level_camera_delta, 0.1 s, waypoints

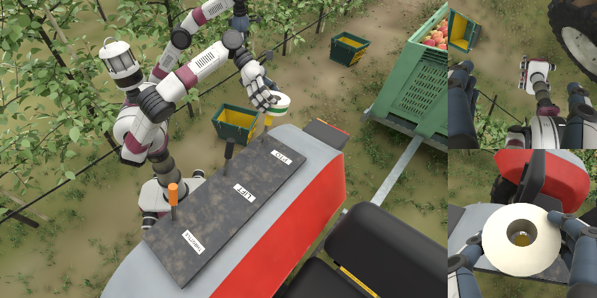R 131 509 620, 57 53 -63, -53 -35 -77, 94, tips 0 -57 145, 23 42 147, 0 54 146, -23 50 147. L 44 569 1110, 1 100 0, -1 0 -100, 126, tips 0 76 145, 23 -74 147, 0 -74 147, -23 -74 147. Camera 692, -5 77 64, 100 7 0

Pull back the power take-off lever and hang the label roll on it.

R490550490498500497486t500520500i500493499m500483500r500485500 L501500500500500501500
